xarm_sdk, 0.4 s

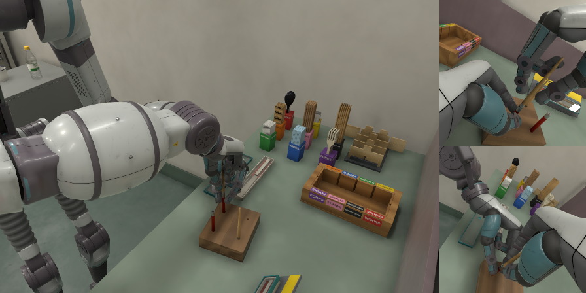R 558 303 153, 1 0 -100, -1 100 0, 5, tips 21 40 153, 24 76 155, 8 54 92. L 552 310 86, 44 -75 -50, -86 -50 0, 0, tips 22 -46 153, 25 -70 154, 9 -56 79. Camera 976 -158 706, -56 59 -58, 73 68 0
right.set_servo_cartesian([557.6, 303.0, 152.6, -179.8, 0.5, -179.2])
right.set_gripper_position(38)
right.move_thumb(21.0, 39.5, 153.4)
right.move_index(24.0, 76.3, 154.7)
right.move_middle(8.1, 54.2, 92.3)
left.set_servo_cartesian([552.2, 309.9, 86.0, 179.8, -59.9, -59.5])
left.set_gripper_position(0)
left.move_thumb(22.2, -46.2, 153.3)
left.move_index(25.1, -69.9, 154.2)
left.move_middle(8.7, -56.0, 78.7)

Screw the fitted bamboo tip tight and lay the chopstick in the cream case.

right.set_servo_cartesian([557.6, 303.8, 151.7, -180.0, 0.0, -148.7])
right.set_gripper_position(36)
right.move_thumb(21.1, 39.4, 153.5)
right.move_index(24.1, 76.3, 154.7)
right.move_middle(8.0, 54.3, 92.7)
left.set_servo_cartesian([552.3, 310.2, 86.1, 179.8, -59.9, -59.5])
left.move_thumb(24.5, -57.8, 149.9)
left.move_index(26.6, -59.0, 150.4)
left.move_middle(8.7, -56.1, 78.7)
